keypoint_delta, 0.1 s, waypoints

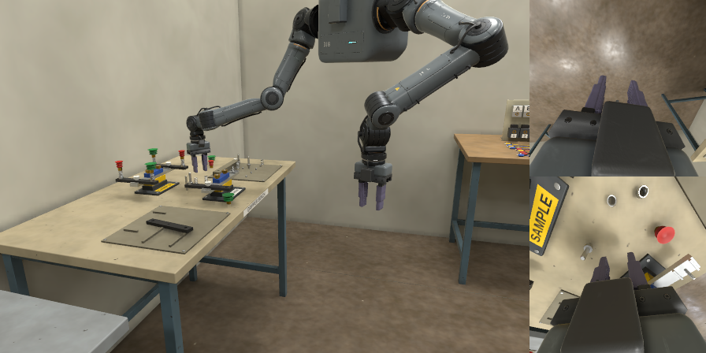R -305 458 1731, 1 100 -1, 86 -1 51, 35. L 301 406 1089, 0 100 0, -77 0 64, 41. Base. Camera 544, -1 28 96, 100 3 0

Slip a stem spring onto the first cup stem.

R505529580500500501499500501 L499500500502501501501500500 B500500500
